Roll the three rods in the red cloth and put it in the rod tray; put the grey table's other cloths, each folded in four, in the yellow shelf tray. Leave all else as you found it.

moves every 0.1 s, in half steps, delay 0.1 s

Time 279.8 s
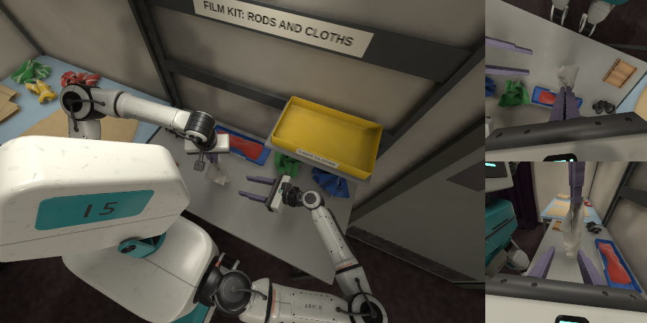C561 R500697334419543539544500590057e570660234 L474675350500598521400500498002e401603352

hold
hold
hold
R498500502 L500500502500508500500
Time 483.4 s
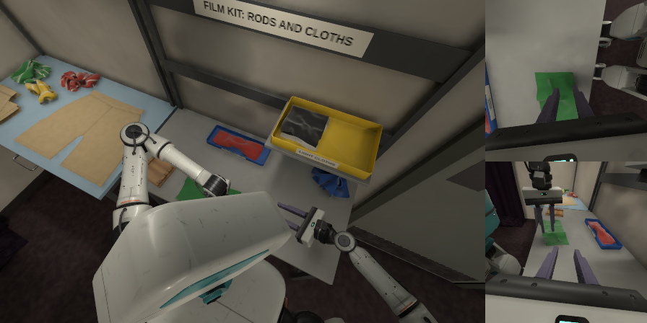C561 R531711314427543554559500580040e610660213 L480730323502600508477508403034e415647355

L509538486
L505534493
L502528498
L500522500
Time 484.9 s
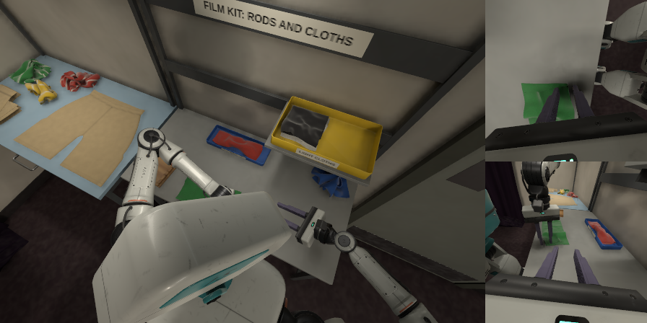C561 R531711314427543554559500580040e610660213 L483743320502600507476507403034e422656356

L500502500
hold
L500504500498500500496
L500504502
L501504504500498500491
L501502506504498499500
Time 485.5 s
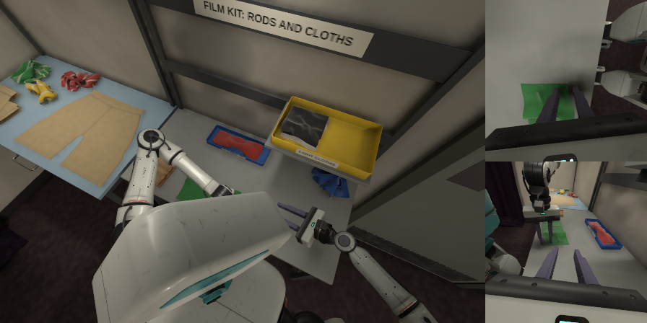C561 R531711314427543554559500580040e610660213 L483744320501600506476506403034e422656356

L502502508506500499487
L501504506
L501504506504500499495
L502504508
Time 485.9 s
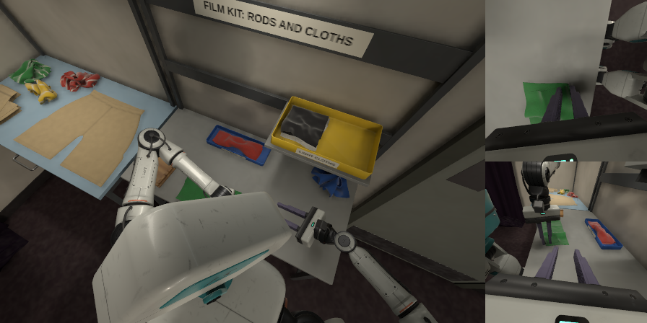C561 R531711314427543554559500580040e610660213 L483744320502600508477508403021e422656356

L502504508504500499495
L502504510506500499500
L502502508506500499494
L502504510506500499494
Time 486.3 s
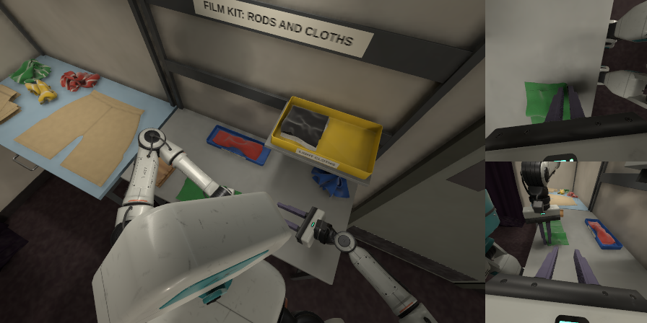C561 R531711314427543554559500580040e610660213 L483744321503599511477511403013e423656356

L502504508
L501504506
hold
hold
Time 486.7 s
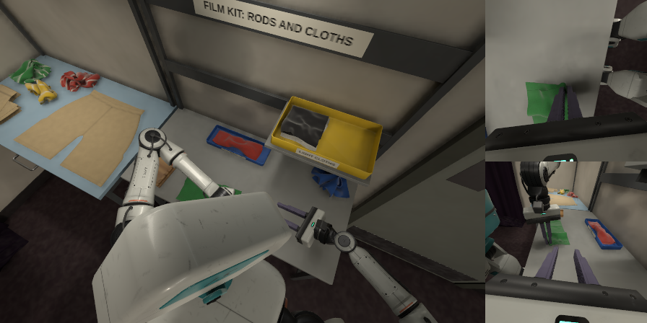C561 R531711314427543554559500580040e610660213 L484744323503599513477514404007e423656356

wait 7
L500502502
hold
hold
L498502500
hold
hold
hold
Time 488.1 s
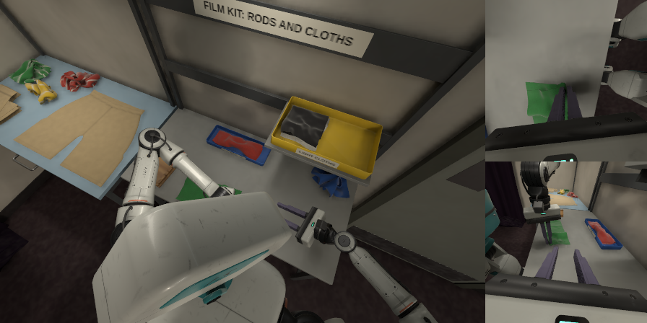C561 R531711314427543554559500580040e610660213 L484743323503599513477514404007e423656356

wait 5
L498498502
L498494502498500498500
L498490502497500496500
L498488502499500496500
L499486504499500496495
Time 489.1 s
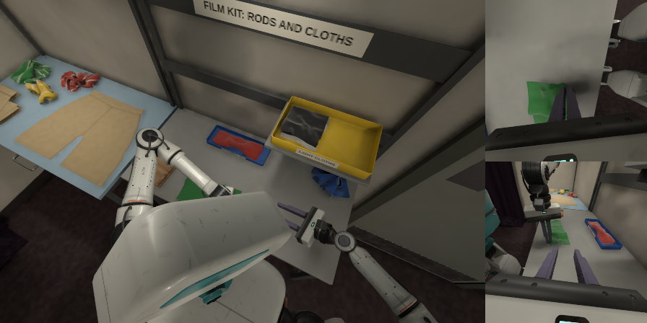C561 R531711314427543554559500580040e610660213 L483742323504599512477513404004e421655356

L497484505497500496500
L497482505497500495500
L497480507496500493500
L496476509495502493500
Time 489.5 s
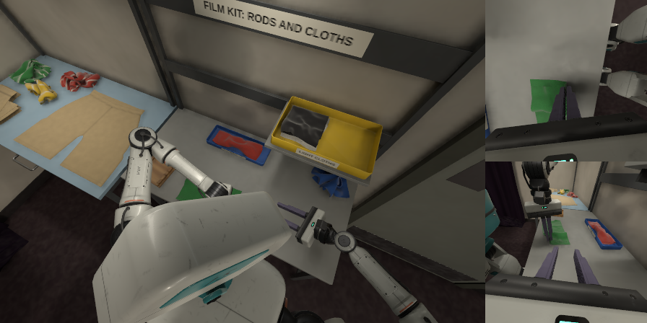C561 R531711314427543554559500580040e610660213 L483739324508599511477512403004e416653355

L492472510495502493500
L490470512495500493500
L492470512497500495500
L495480507
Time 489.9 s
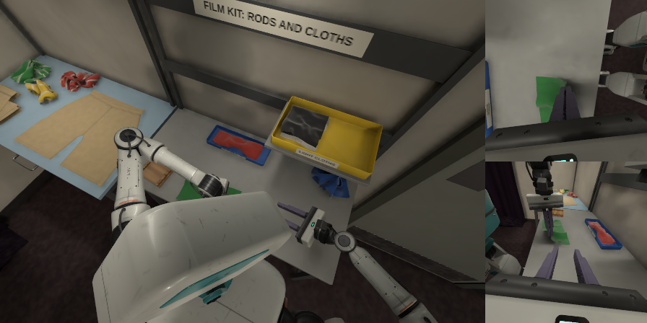C561 R531711314427543554559500581040e610660213 L481733326514599507477510403003e405651353

hold
hold
hold
hold
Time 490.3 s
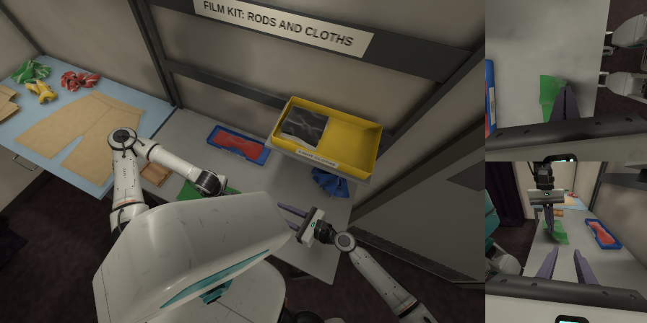C561 R531711314427543554559501580040e610660213 L481730327515599506477510403003e403650353

hold
L496496503498500498500
L495492505
L495490507497500496500
L494488509
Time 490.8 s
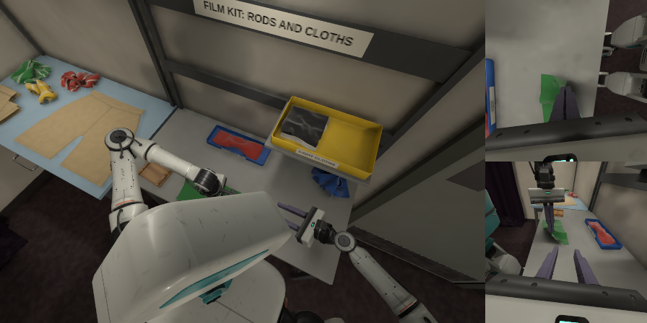C561 R531711314427543554559500580040e610660213 L480729328516599505477509403003e401650352

L492482510499500496500
L490478512497498496500
L489474516495500495500
L485470519495500493500
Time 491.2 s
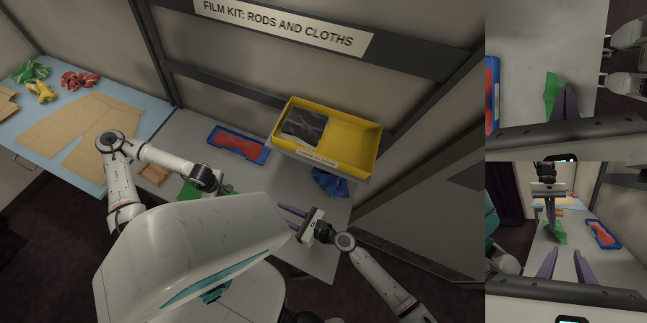C561 R531711314427543554559500580040e610660213 L478725330519598503478507403003e395649349

L484464520495500493500
L482458522495500493500
L479454527494500491500
L477450529494498491500
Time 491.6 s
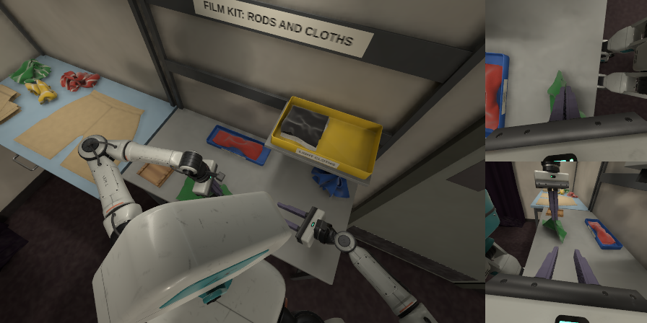C561 R531711314427543554559500581040e610660213 L474716335525597499478505403003e384649344

L476446533494498491500e456492466
L476446533492498491500
L474446534493498493500
L474446534495498493500
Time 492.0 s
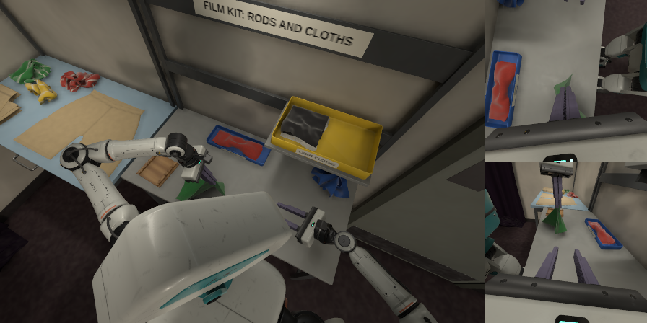C561 R531711314427543554559500580040e610660213 L469705342532595494480501402003e374648336

L478446531496498493500
L479448529495498493500
L482450524495498495500
L484454520495498497500
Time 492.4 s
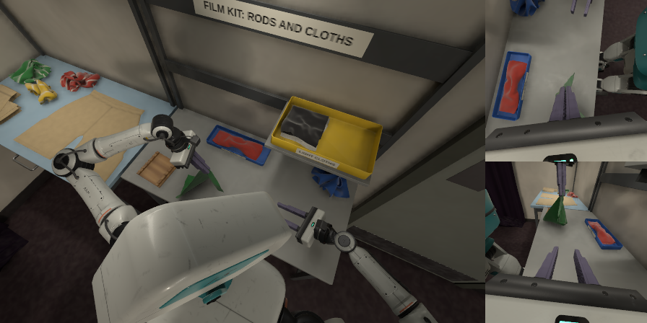C561 R531711314427543554559500580040e610660213 L464693349537592491481498402003e370648332

L489458516498498498500
L491462514498500498500
L492468510
L495474507
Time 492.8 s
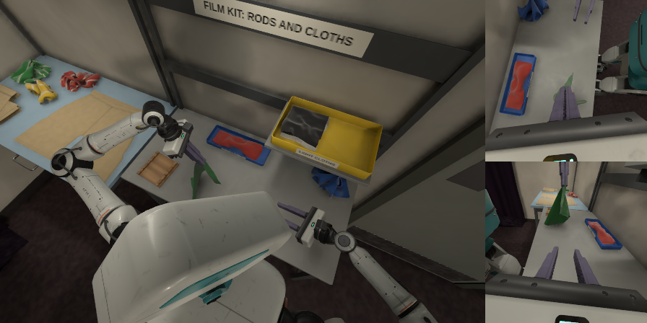C561 R531711314427543554559500580040e610660213 L461684352539591490482497402003e370647332

L497478505
L497482505500498498500
L496486503
L496490503498500500500
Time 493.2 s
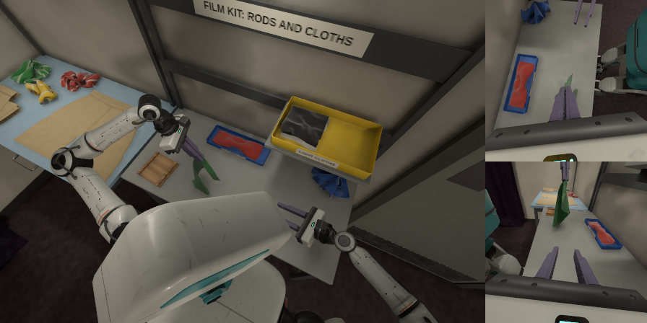C561 R531711314427543554559500580040e610660213 L461679354540591490482497402003e370646332

L500494502
hold
L500500500
hold
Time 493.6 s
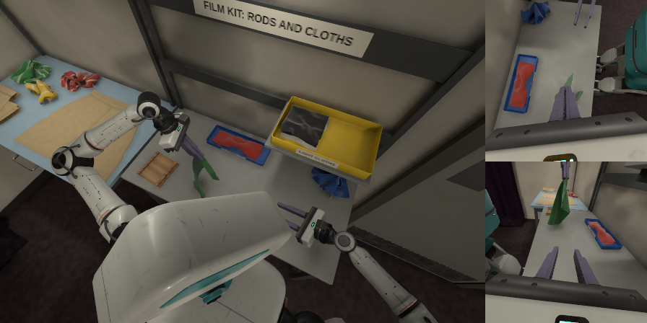C561 R531711314427543554559500580040e610660213 L461678354539591489482496402003e371645332

hold
hold
hold
hold
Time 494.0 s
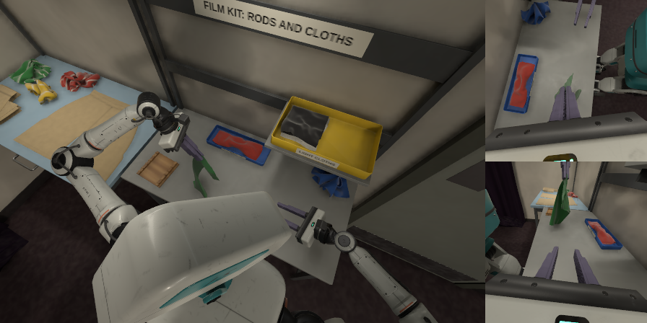C561 R531711314427543554559500580040e610660213 L460678354539591489482496402003e371645332

hold
hold
hold
hold
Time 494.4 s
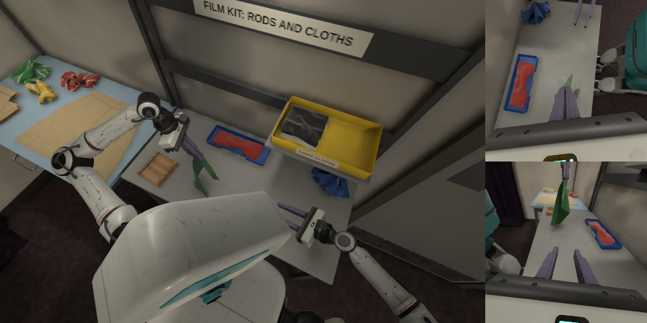C561 R531711314427543554559500580040e610660213 L460678354539591489482496402003e371645332

hold
hold
hold
hold
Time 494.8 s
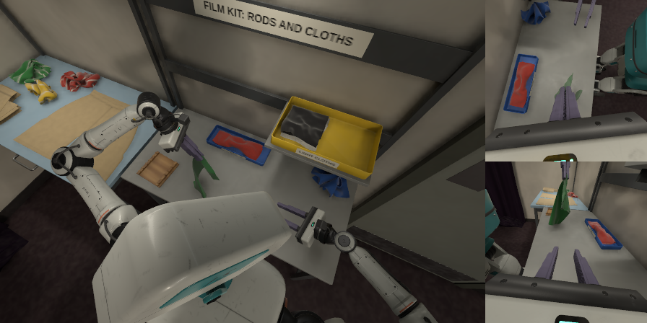C561 R531711314427543554559500580040e610660213 L460678354539591489482496402003e371645332

R494496501502500500500
R488492500
R484488501
R482486504502502500500
R476482505
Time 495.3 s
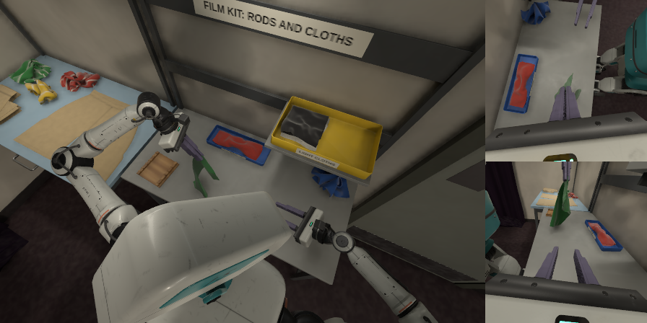C561 R529710315427542554559500580040e610660214 L460678354539591489482496402003e371645332

R472478504502502498500
R464476505503502495500
R461476510504504497500
R465480509
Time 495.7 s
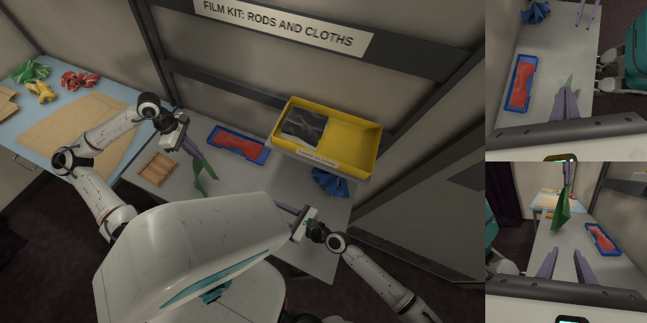C561 R522705316429543556561497579040e611657218 L460678354539591489482496402003e371645332

R473484507502502498500
R477486507
R471486506502500500500e487420556
R473488505502500500500e471390569
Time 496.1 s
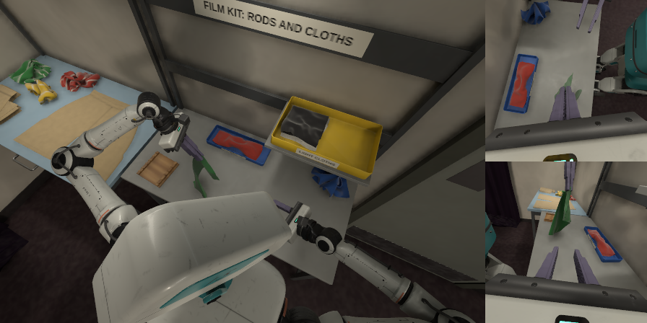C561 R516701318431543558562495578040e611648226 L460678354539591489482496402003e371645332

R477490509504502497500e469408559
R476490511504504497500e470438553 L500500500500500498500
R476490511502504498500e467448551
R470490512502502498500e462448555
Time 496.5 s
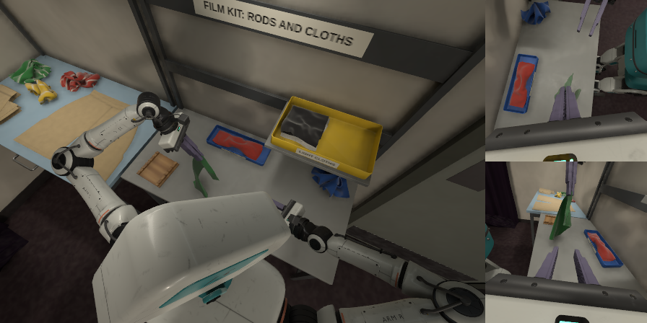C561 R510699319432542560563492577040e605629240 L460678354540591489482496402003e371646332

R455488519505504497500e443438574 L498500500
R444488525505504495500
R440490528505504495500
R440492528507504495500
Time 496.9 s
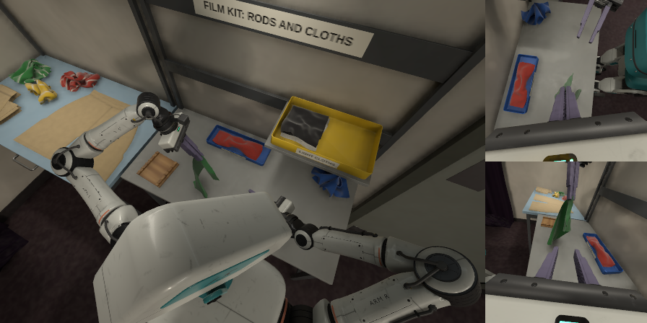C561 R501696324434542562564489576040e592616255 L460678354540591489482496402003e370646332

R444498527505504497500
R448502527
R456506527502502500500
R465510527e451498538
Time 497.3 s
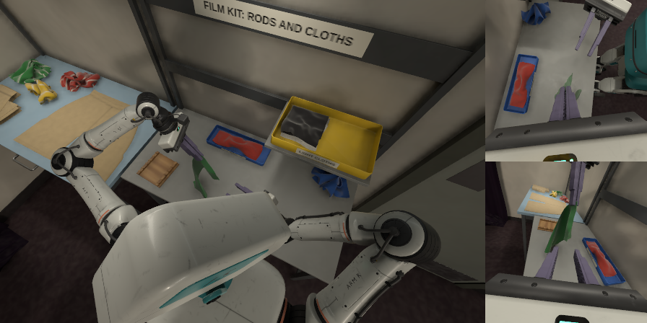C561 R488696330437542565566484573040e575609270 L460678354540591489482496402003e370646332

R470510524500500500500e462502532
R476510521e473506526
R483510518
R486508513
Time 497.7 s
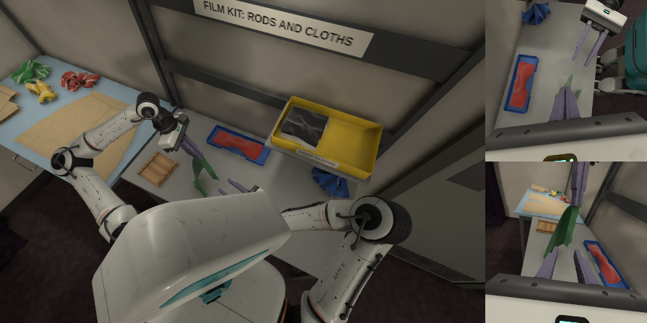C561 R481698335438542566566484573040e566609278 L460678354540591489482496402003e370646332

R488506511
R491506508
hold
R498500502
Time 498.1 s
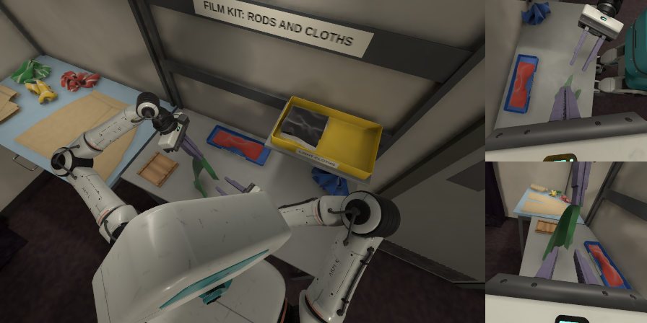C561 R479700338437542566566484573040e563611280 L460678354540591489482496402003e370646332

hold
hold
hold
R498502500
R495504505
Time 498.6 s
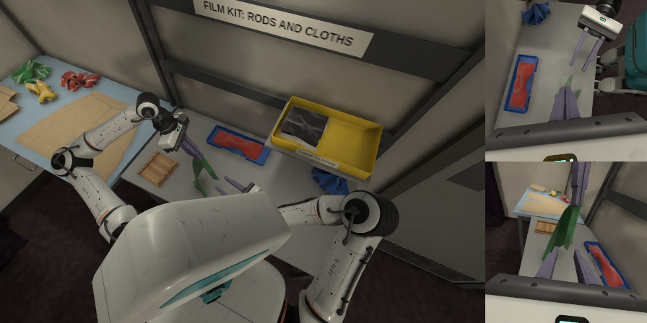C561 R478700338437542566566484573040e563611281 L460678354540591489482496402003e370646332

R490508510
R487512515500500500497
R482514520
R480516522
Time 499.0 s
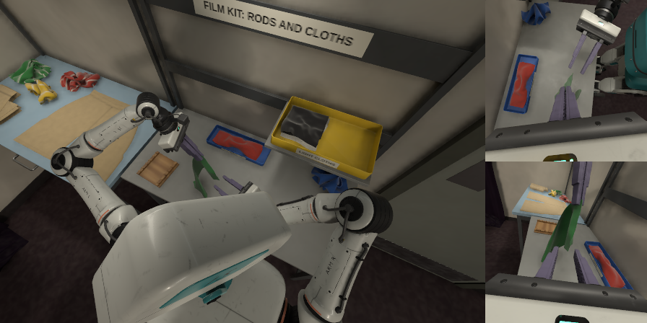C561 R477701340437542566566484573040e561612283 L460678354540591489482496402003e370646332

R482516522
R483512518
R488508513
R493506505500500500488
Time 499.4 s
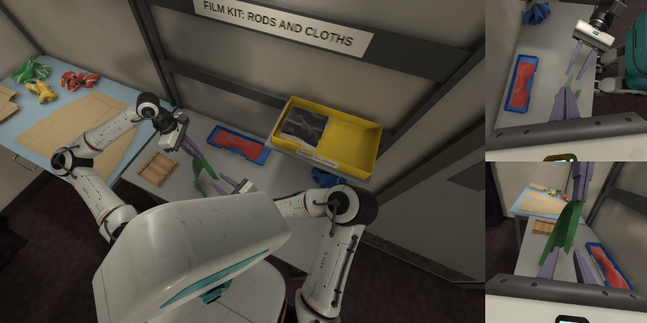C561 R472704345437542566566484573037e557616287 L460678354540591489482496402003e370646332

R499502504
R498502502500500500489
R498502502
hold
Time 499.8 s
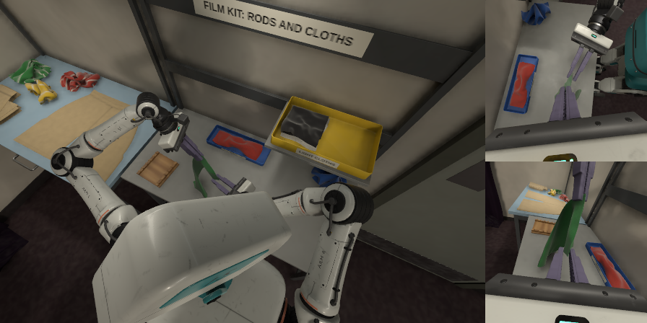C561 R471705346437542566566484573014e556617288 L460678354540591489482496402003e370646332

hold
R500500500500500500486
hold
hold
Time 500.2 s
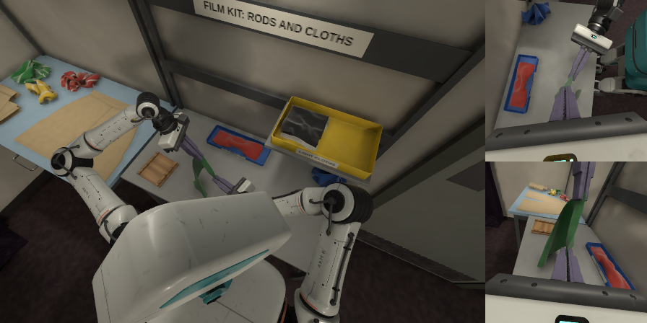C561 R471705346437542566566484573002e556617288 L460678354540591489482496402003e370646332

hold
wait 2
R502496500500500498500 L502498500
R504494497497500496500 L502496498
R505492495497500495500 L504494497502502498500
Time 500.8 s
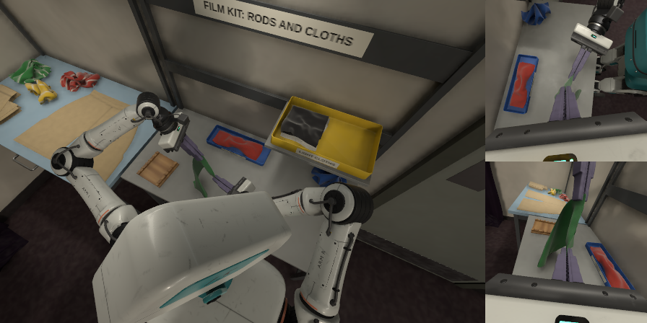C561 R471705346438543566566484573002e556616288 L460678354540591489482496402003e370646332

R507490496497500495500 L504494497
R509486496497500495500 L504494497502502498500
R511484494497500495500 L504492497502504498500
R511482494496498493500 L505490497501504496500
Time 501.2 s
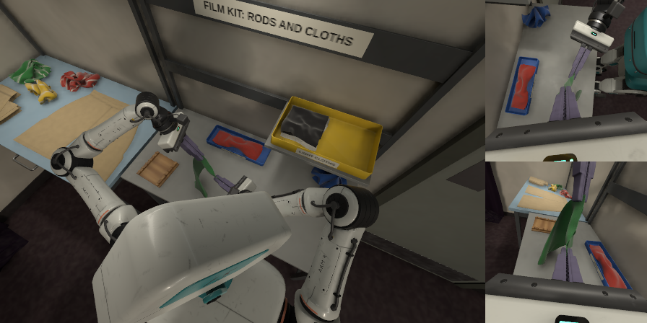C561 R473702345440547565566483574002e555611284 L461676353541590490481498402003e370645332

R513480493494498491500e484458469 L505490497501504496500
R515478493494500489500e472448461 L505488495501504496500
R516474491493500487500e470446453 L507486495503504493500
R518470490491500485500e473448446 L509484494503504493500
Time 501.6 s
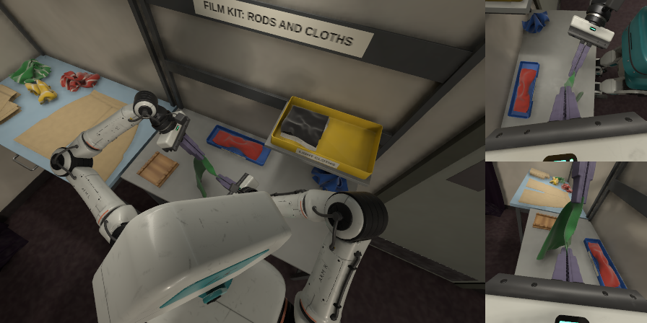C561 R476698343443554562564481575002e552602278 L462674352544589489477499403003e370645332

R520466490491500484500e478452443 L509484494503506493500
R520462490491498484500e485456444 L511482492505506493500
R520460490490498482500e493464444 L511480492504506491500
R522460489490500480500 L511478492504506491500
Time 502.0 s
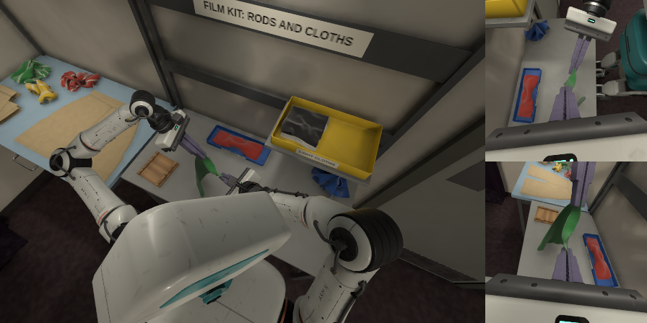C561 R481690341450564558561479577002e547591265 L465670351548587490474504404003e370645331

R522458487488500480500 L511478494504508491500
R522454487488498480500e521486463 L513478491504508491500e497492496
R522454489487498478500e527494474 L513478491504508491500
R524456489487500478500e525500483 L513476491504508491500
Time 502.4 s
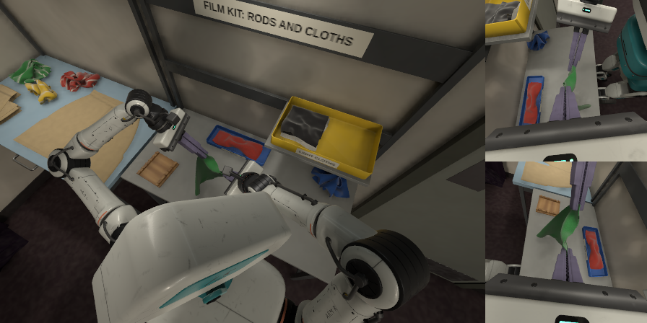C561 R486680338461576551557476579002e549586255 L467665349554584490469509405003e369644331

R522456489487500478500e522502489 L513476491504508489500
R520454490487498478500e518504498 L513476491504508489500
R520456490487498478500e513506505 L511478492504506491500
R518460490488498480500e508506511 L511478494504506491500
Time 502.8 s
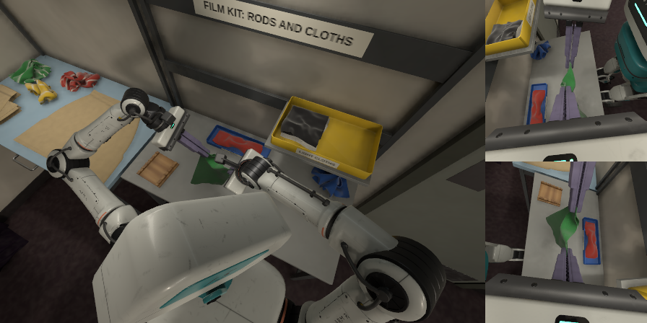C561 R490670336474586544552474581002e553587252 L470660347559580490464515408003e369644330

R516460491490500482500e505506513 L511480494502508491500
R516464491490500482500e501506516 L511482494503508493500
R515466493491500484500e499508516 L509484492503506493500
R511468494491498485500e498508519 L509484492503504493500
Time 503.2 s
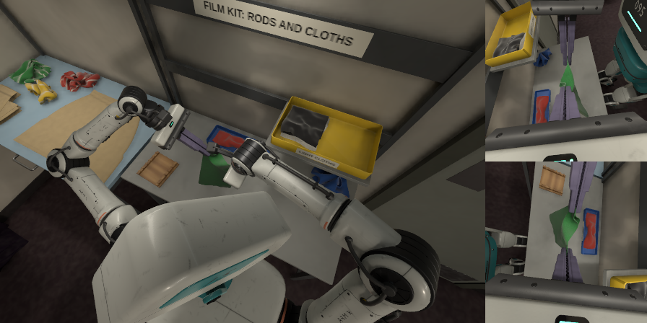C561 R494661334486592537548474584002e555588255 L472656346563577488460519410003e369643331

R509472494493498487500e498508521 L507486495503504493500
R509476496493500487500e495506517 L507488496503504495500
R509480496494500489500e491506514 L505490497503504495500
R505482497496500491500e492504512 L505490497503504495500
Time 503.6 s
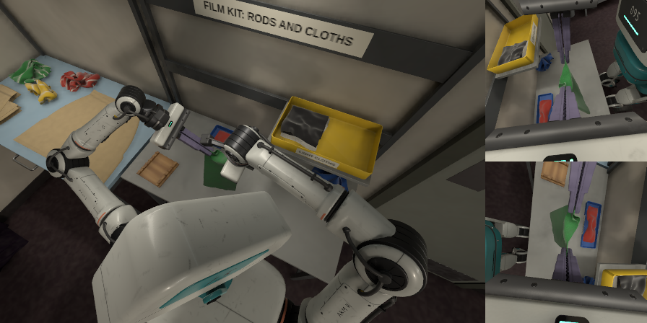C561 R497655333495595532545474585002e554590259 L474653344566574488459523412003e369643331

R504484497496500493500e494504511 L504490497
R504486497497500495500e494504511 L504492497502502498500
R504488499497500495500e496506511 L504496497
R504490499497500495500 L504496497500502498500
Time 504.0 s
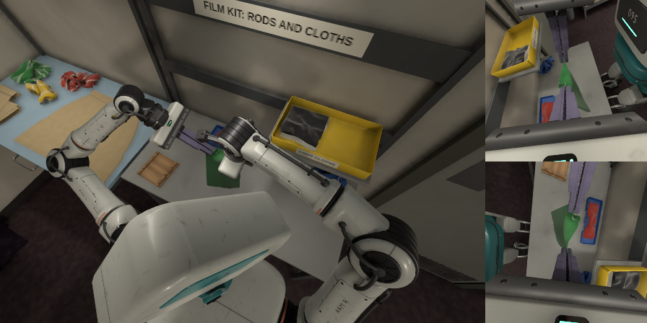C561 R498652332500596529544474586002e553591261 L475651344568573488458525413003e370643331

R504492499 L502496498500502498500
R502494498500500498500
hold
R498500500 L500500500
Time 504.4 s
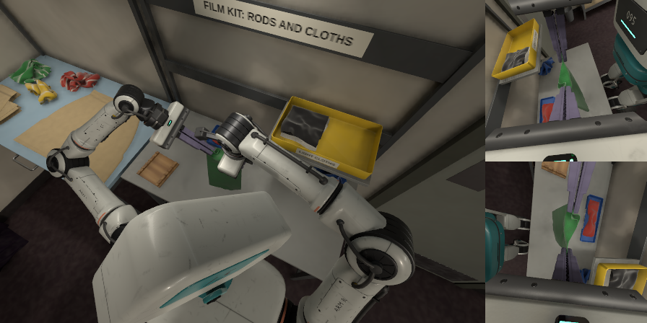C561 R498650332502596528543474586002e552591262 L475650343568572487457525413003e370643331

hold
hold
hold
hold
